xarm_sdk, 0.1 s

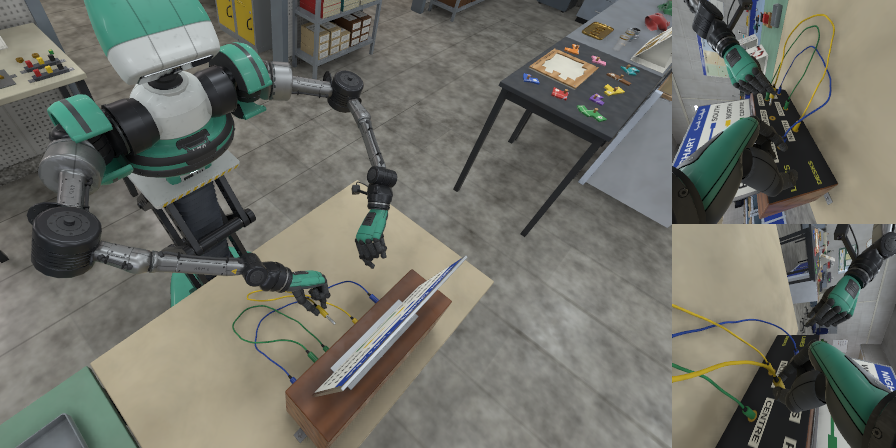R 580 -7 135, 63 0 -77, 0 100 -1, 2, tips 15 34 125, 16 58 126, 7 44 65, -10 43 57, -21 41 52. L 590 201 150, 63 -1 -78, 0 100 -2, 19, tips 15 -23 124, 15 -71 126, 7 -44 74, -10 -40 66, -21 -39 59. Base. Camera 843 -329 991, -38 49 -78, 71 70 9
right.set_servo_cartesian([580.1, -7.3, 134.8, -179.5, 39.3, -179.5])
right.set_gripper_position(17)
right.move_thumb(15.1, 34.4, 124.6)
right.move_index(15.6, 58.2, 126.4)
right.move_middle(6.9, 44.5, 64.7)
right.move_ring(-9.9, 42.7, 57.2)
right.move_little(-21.3, 41.4, 52.1)
left.set_servo_cartesian([590.1, 200.5, 150.4, -178.5, 38.9, -178.9])
left.set_gripper_position(167)
left.move_thumb(14.7, -23.3, 124.4)
left.move_index(15.3, -70.7, 125.6)
left.move_middle(6.7, -43.6, 74.0)
left.move_ring(-9.9, -39.8, 65.7)
left.move_little(-21.5, -39.4, 59.1)
base.move(0.0, 0.0, 0.0)

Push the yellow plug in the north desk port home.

right.set_servo_cartesian([596.6, 8.3, 122.6, -179.8, 39.4, -179.7])
right.set_gripper_position(0)
right.move_thumb(16.1, 47.5, 121.1)
right.move_index(17.6, 45.7, 122.3)
right.move_middle(6.9, 44.8, 63.5)
right.move_ring(-10.0, 42.8, 57.2)
right.move_little(-21.2, 41.5, 51.8)
left.set_servo_cartesian([592.3, 230.1, 150.3, -178.5, 39.2, -178.8])
left.set_gripper_position(166)
left.move_thumb(14.7, -23.1, 124.4)
left.move_index(15.3, -70.4, 125.6)
left.move_middle(6.6, -44.1, 74.1)
left.move_ring(-10.0, -40.0, 65.7)
left.move_little(-20.9, -39.6, 58.4)
base.move(0.1, 0.1, 0.0)
